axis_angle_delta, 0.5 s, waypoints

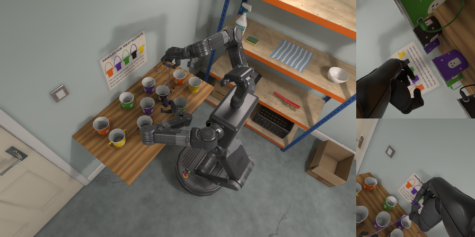R 402 92 1364, 29 10 -95, 89 33 31, 0, tips 18 36 106, 19 54 108, 6 45 62, -10 43 56, -22 42 51. L 444 107 965, 86 50 -12, -50 87 0, 11, tips 17 -29 107, 17 -66 107, 7 -44 74, -10 -40 66, -21 -39 60. Base. Camera -79 730 2143, 26 -45 -85, -80 -60 7

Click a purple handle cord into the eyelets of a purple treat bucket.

right position: 0.0 0.0 0.0; gripper: 0.0; thumb: 0.0 1.3 -0.7; index: 0.4 -1.5 -1.2; ring: 0.0 0.0 0.0; little: 0.0 0.0 0.0
left thumb: 0.0 0.0 0.0; index: 0.0 0.0 0.0; middle: 0.0 0.0 0.0; ring: 0.0 0.0 0.0; little: 0.1 0.0 0.0
base: 0.0 0.0 0.0
